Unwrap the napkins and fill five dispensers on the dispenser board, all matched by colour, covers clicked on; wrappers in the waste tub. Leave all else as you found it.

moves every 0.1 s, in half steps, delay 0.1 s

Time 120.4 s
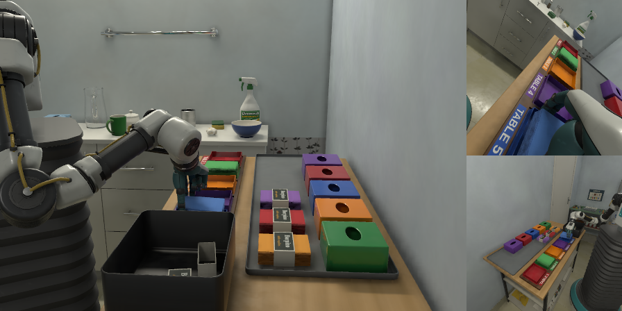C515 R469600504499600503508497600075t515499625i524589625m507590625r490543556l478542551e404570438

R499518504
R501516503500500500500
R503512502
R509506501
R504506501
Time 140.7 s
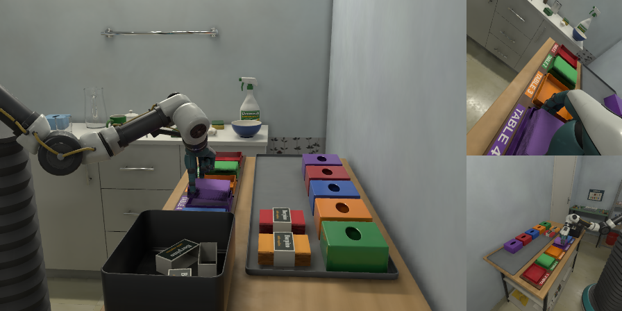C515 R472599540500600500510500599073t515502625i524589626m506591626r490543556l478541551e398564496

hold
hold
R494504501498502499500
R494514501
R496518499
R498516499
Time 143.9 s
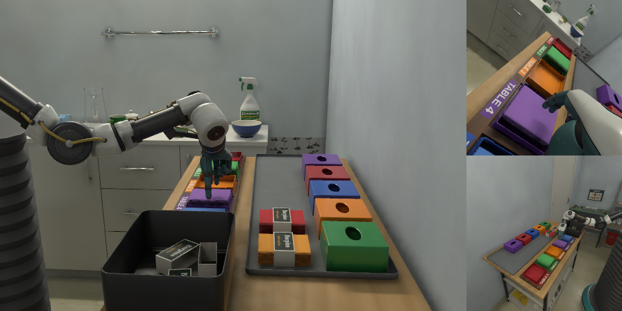C515 R484598526500600500508500600091t515493624i524599625m506600626r490540566l478539559e407556489

R497498501
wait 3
B502497500
B508488500
B516475500
B523462500
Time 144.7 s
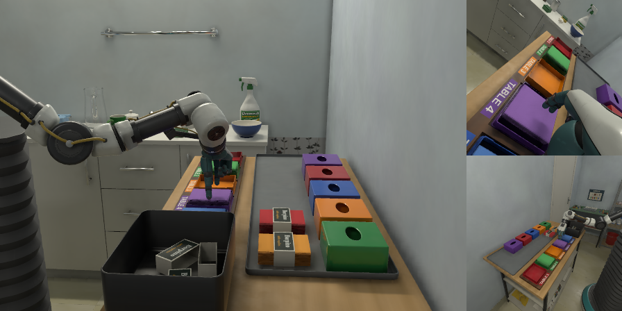C515 R485597526500600499508501600091t515493624i524599625m506600626r490540566l478539559e409556488

B529453501
R506504494 B532448501
B532449500
B527455500
B522464500
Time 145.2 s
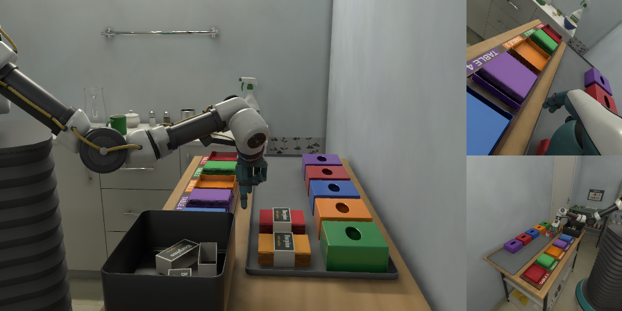C515 R509599510500600500508500600091t515493624i524599625m506600626r490540566l478539559e432556473

B515476500
hold
hold
hold
hold
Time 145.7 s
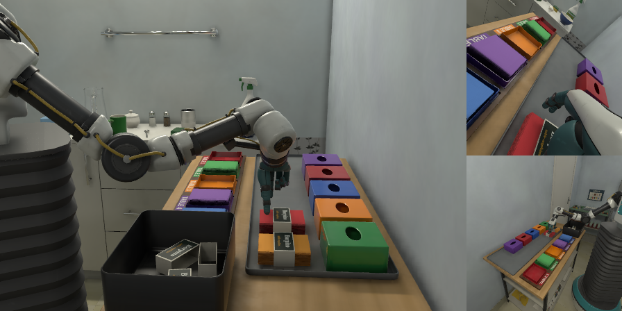C515 R519598504500600500508500600091t515493624i524599625m506600626r490540566l478539559e442557466

hold
hold
hold
hold
hold
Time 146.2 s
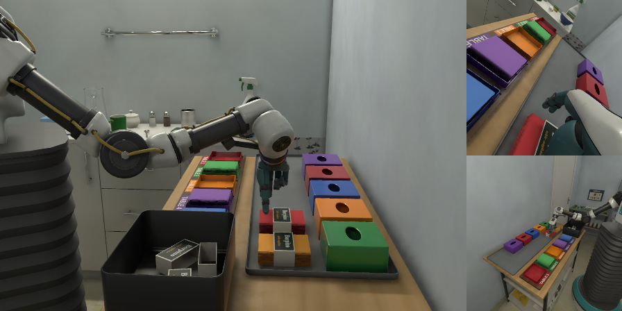C515 R519598503500600500508500600091t515493624i524599625m506600626r490540566l478539559e442556466

hold
hold
R500520500t500494499i500507499m500506500
R503544499
R500554500
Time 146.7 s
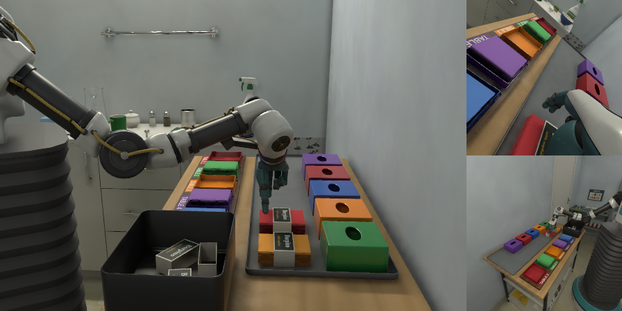C515 R519599504500600500508500600094t515492624i524601625m506602626r490540566l478539559e442556466

R500542500
R497524501
hold
hold
hold
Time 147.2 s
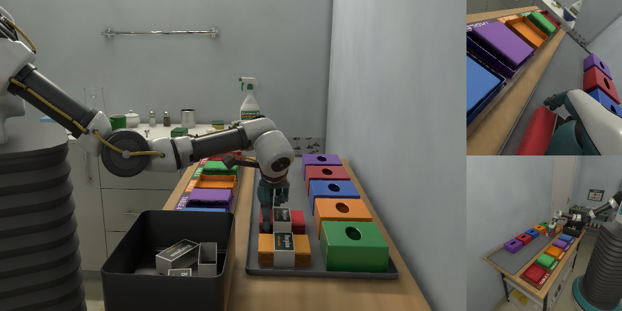C515 R519609504500600500508500600096t515488623i524606624m506606626r490540566l478539559e442556467

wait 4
R499494502
hold
hold
hold
Rt500517502i500488502m500488500
hold
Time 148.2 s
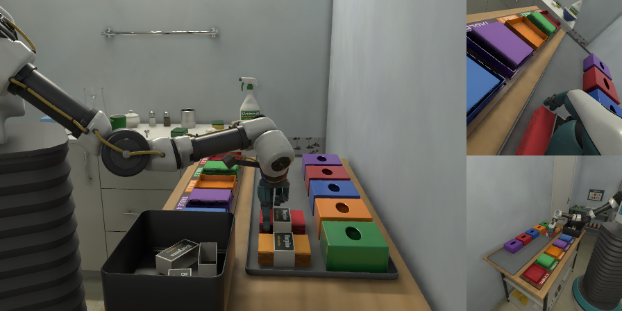C515 R520609504500600500508500600096t515488623i524606624m506606626r490540566l478539559e443556468

Rt500514501i500487501m500489500
Rt500508500i500491500m500489500
Rt500504500i500491500
Rt501500500i500497500m500495500
Ri500497500m500501500
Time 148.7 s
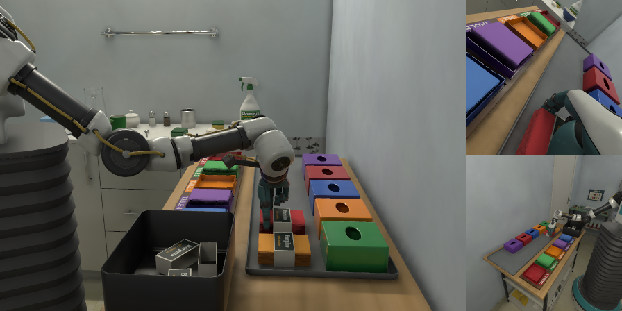C515 R520609504500600500508500600076t515499624i524591626m506591626r490540566l478539559e443556468

Ri500497500
Rt500502501
Ri500496500
hold
Rt500501500i500496500
Rt500502501i499500500m500499500
Rt500507501i499497500m500497499r500500498
Rt501513501i499495500m500495499r500500497l501500497
Rt501514501i500494500m500495499
R497480501i500494500m500495500r500500497
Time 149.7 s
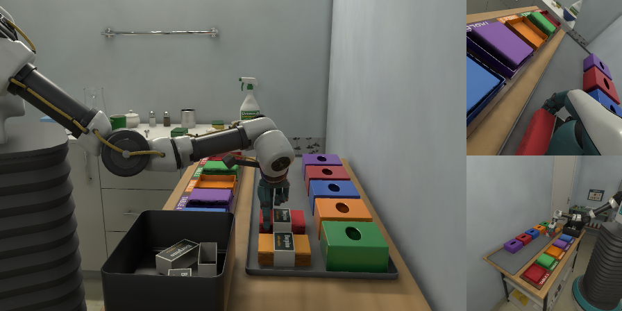C515 R519609504500600500508500600077t515498625i524590625m506591625r490540565l479539558e443556468

R497450501t500512501i500493500m500494500r500500497l501500498
R497420501l500500498
R496406499r500500497l500500498
R493402496l500500498
R489402491500504500500r500501497l500501498
